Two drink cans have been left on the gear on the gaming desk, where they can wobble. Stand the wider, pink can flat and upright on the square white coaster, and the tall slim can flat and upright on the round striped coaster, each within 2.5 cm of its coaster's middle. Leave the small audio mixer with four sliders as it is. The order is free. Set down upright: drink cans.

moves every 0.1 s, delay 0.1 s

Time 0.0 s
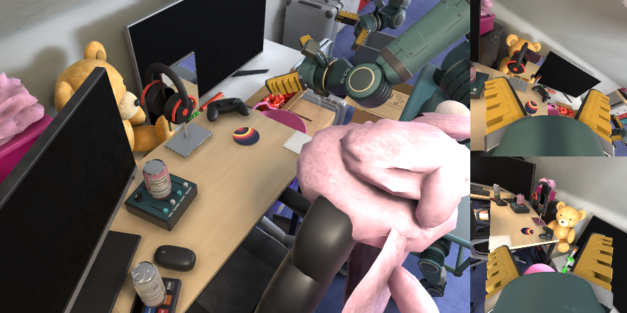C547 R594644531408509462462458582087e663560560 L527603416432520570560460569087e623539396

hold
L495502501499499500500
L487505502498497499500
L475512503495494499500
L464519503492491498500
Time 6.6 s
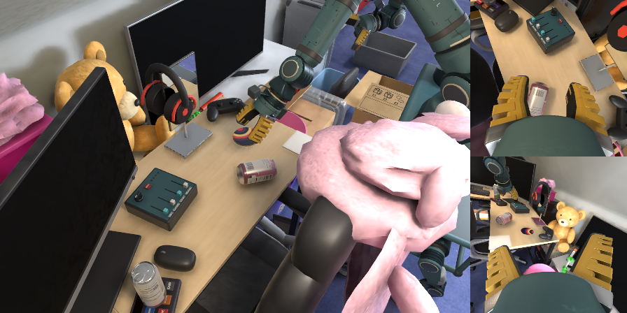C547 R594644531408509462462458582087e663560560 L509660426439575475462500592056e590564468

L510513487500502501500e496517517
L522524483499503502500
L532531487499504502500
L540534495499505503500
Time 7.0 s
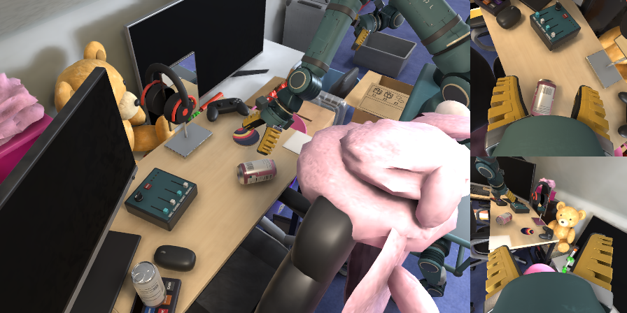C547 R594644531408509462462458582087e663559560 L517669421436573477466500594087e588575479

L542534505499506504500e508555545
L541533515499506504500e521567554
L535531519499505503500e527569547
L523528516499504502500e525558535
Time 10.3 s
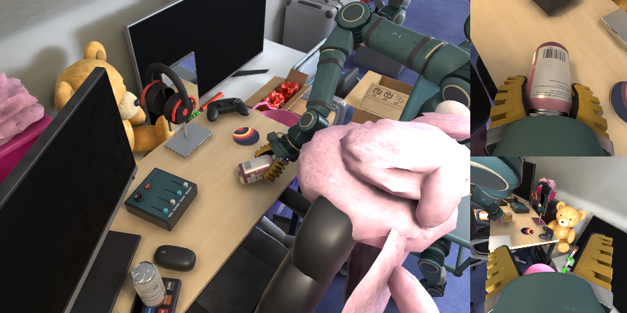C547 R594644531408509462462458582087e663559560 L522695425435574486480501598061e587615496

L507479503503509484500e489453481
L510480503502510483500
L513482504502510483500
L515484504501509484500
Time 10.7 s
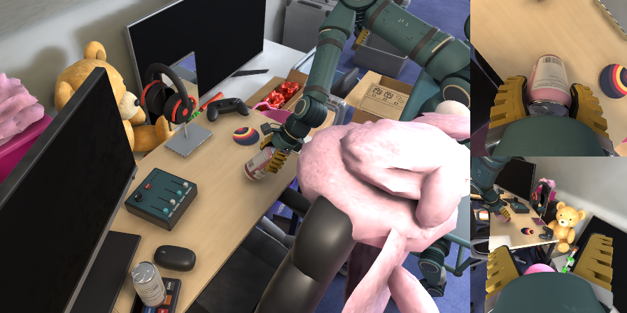C547 R594644531408509462462458582087e663559560 L526688426452588497493500600061e584597488

L515485505501509484500
L515487506500510483500e502479490
L515488507499510483500
L516489507498510483500
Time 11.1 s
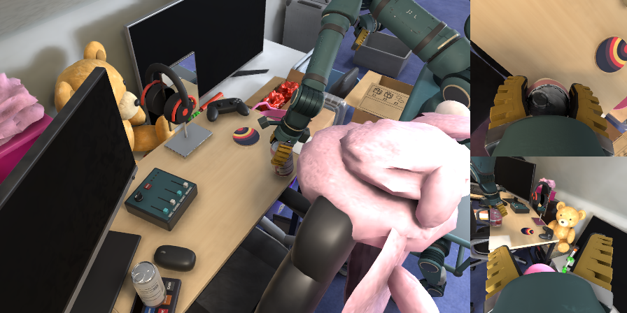C547 R594644531408509462462458582087e663560560 L532683428474596502507500600061e585587484

L516488509498510482500
L516489508498510482500
L514489509497510483500
L514490510496510483500
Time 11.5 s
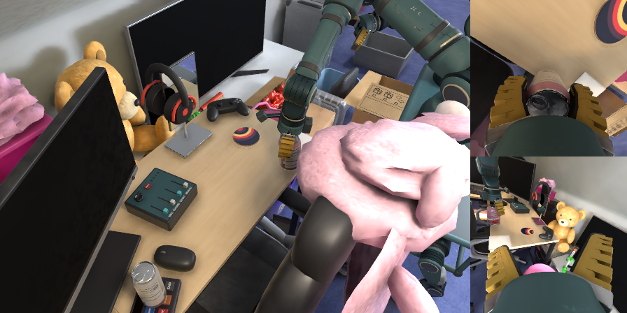C547 R594644531408509462462458582087e663559560 L538679432498600501521500598061e587585485

L514489511495510484500
L515489512495510484500e509510513
L515488513495510483500
L514488514494510483500
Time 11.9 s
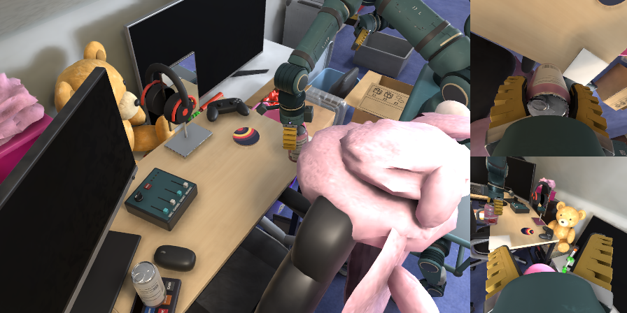C547 R594644531408509462462458582087e663560560 L544675437520598493535500594061e590589490

L513487515493510484500
L514487516493510485500
L514486519492510485500
L514486522492509485500
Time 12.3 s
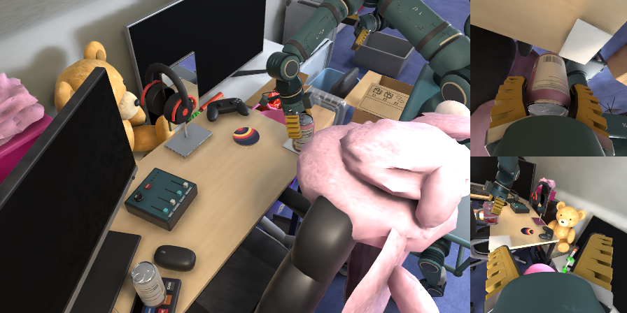C547 R594644531408509462462458582087e663559560 L550670443538590479548500588062e596591495

L514485524491509485500
L515485528491509486500
L515487530491509487500e521511516
L513495526493507490500
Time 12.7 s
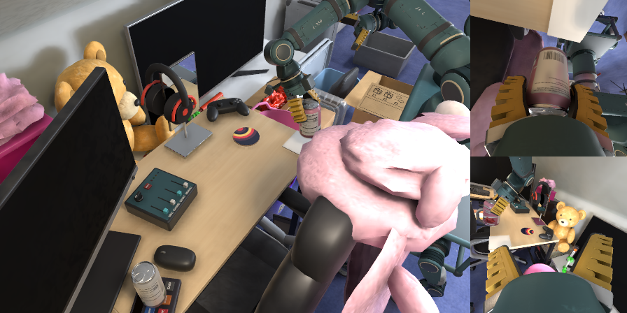C547 R594644531408509462462458582087e663559560 L556665454551577462559500581062e604595502

L509502518496505493500
L504504510498502496500
hold
hold
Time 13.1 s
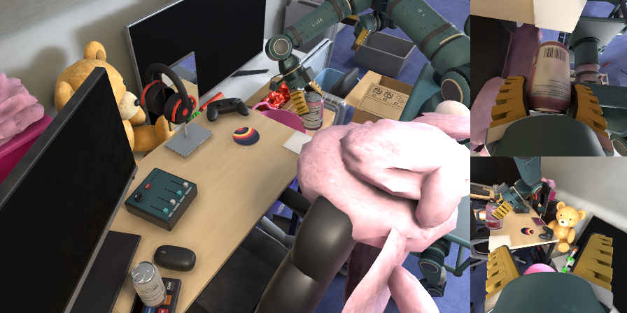C547 R594644531408509462462458582087e663559560 L558666459554572457562500578062e606598504

L500498500
L500499500
R500505500e501505500 L500503500e501505500
R500513500e501513500 L500511500e501513500
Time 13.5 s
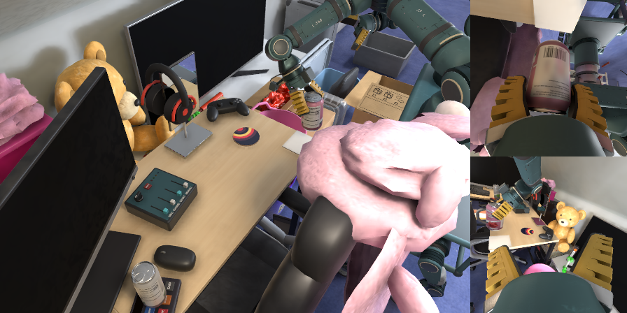C547 R594645531408509462462458582087e663560560 L558667459554572457562500578062e606599504

R500521500e499521500 L500519500e501520500
R500526500e497526502 L500525501e500524500
R501526500e497526502 L500525500e499524500
R501524500e498524501 L500523500e500522500
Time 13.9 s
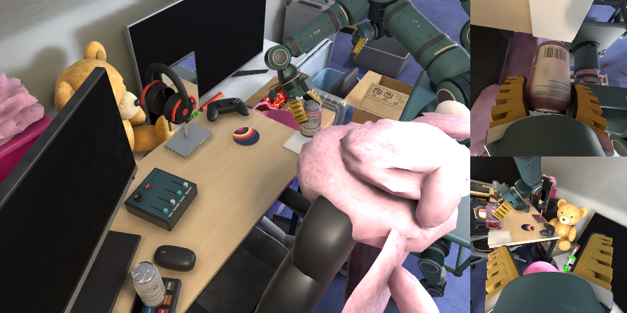C547 R594655531408509462462458582087e662570561 L558677459554572457562500578062e606608504

R501522500e500522500 L500521500e500521500
R500519500e502520499 L500518501e501520500
R500513500e505514496 L499511501e502516500
hold
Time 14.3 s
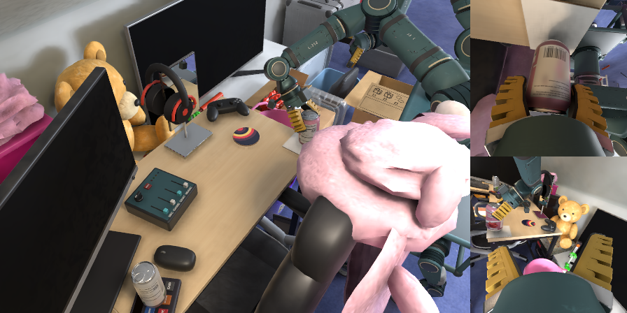C547 R594663531408509462462458582087e663578560 L558685460554572457562500578062e606617504

hold
hold
hold
hold
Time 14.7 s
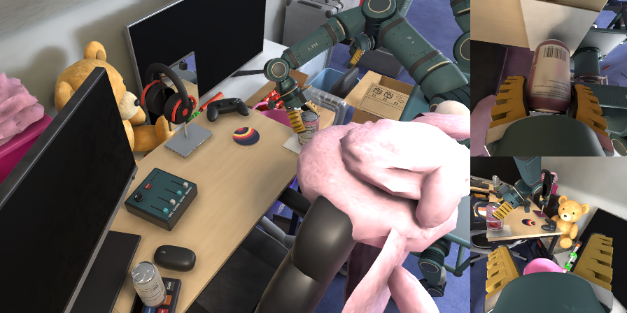C547 R594663531408509462462458582087e663578560 L558684460554572457562500578062e606617504

L499500501502500503500
L498501502504500505500
L497502502504500506500
L497504502504500506500
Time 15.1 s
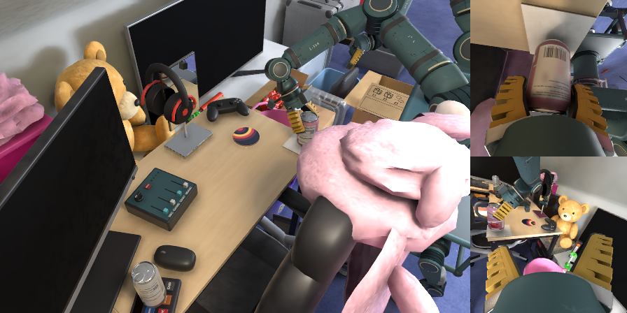C547 R594663531408509462462458582087e663578560 L557685460550577460562500578062e607615504

L498505502503500505500
L500504501
L500504501501500501500
L500503500
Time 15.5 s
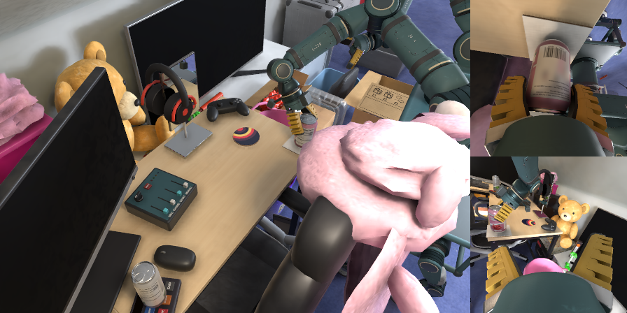C547 R594663531408509462462458582087e663578560 L557688460546580462562501578062e608615504

L499501500
L500503500500500500523
hold
L500503500
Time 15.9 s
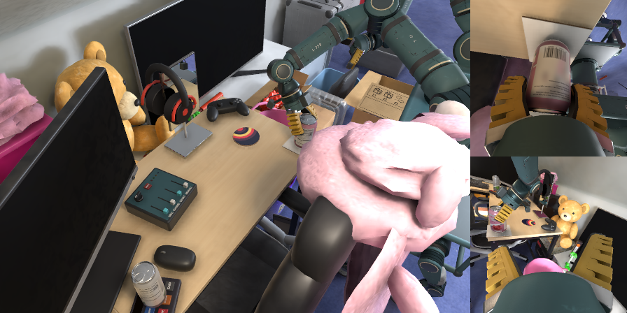C547 R594663531408509462462458582087e663578560 L557688461546580463562501578072e608615504

hold
hold
hold
L497491502
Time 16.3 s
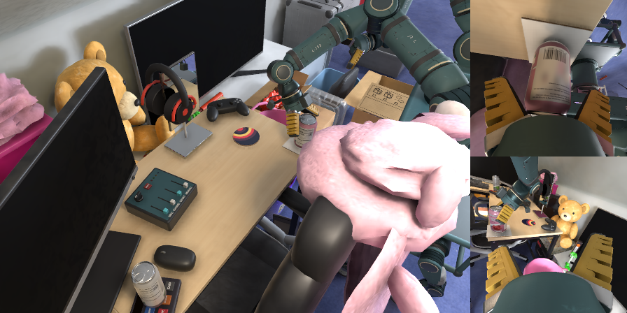C547 R594663531408509462462458582087e663578560 L557689460546580463562501578087e607616504

L494480504501499501500
R500500500 L489468505504497505500
L485463504507493509500
L483468498508491512500
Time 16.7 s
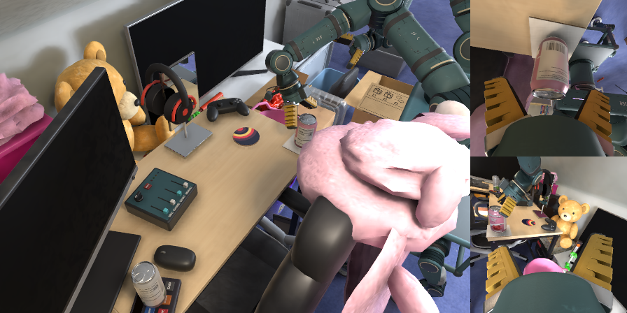C547 R594663531408509462462458582087e663578560 L553677462542585469558501581087e608608501

L483476492508490513500e499479489
L484484487508490514500e498483490
L484489484508490515500e497485490
L484493481508490515500e496485489
